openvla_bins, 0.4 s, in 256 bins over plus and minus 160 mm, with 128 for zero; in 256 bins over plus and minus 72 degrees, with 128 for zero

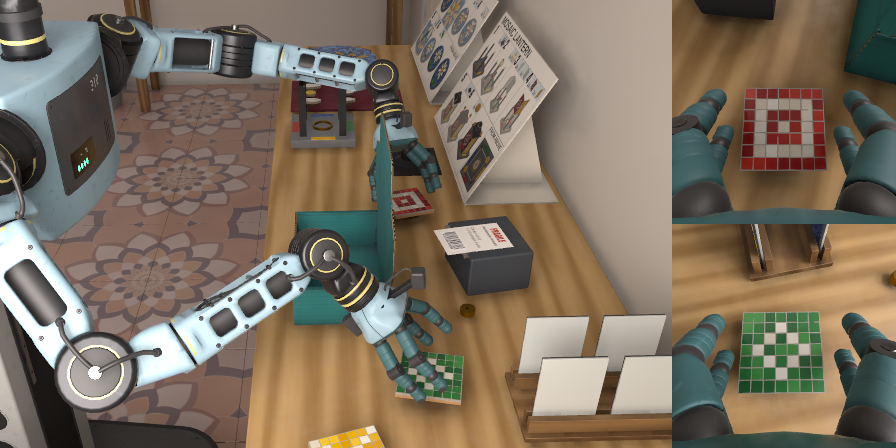R 131 185 1030, 70 66 26, -19 53 -83, 99, tips 19 -58 133, 19 57 133, -19 57 133, -19 -57 133. L 134 -70 1438, 19 97 -15, -96 15 -24, 98, tips 19 58 132, 19 -57 133, -19 -57 133, -19 57 133. Base. Camera 766, -1 -85 -53

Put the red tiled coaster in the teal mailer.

133 134 131 128 128 128 160 128 131 128 128 124 127 128 124 127 128 132 127 128 135 129 128 128 128 228 128 131 127 128 122 126 128 122 126 128 133 126 128 128 128
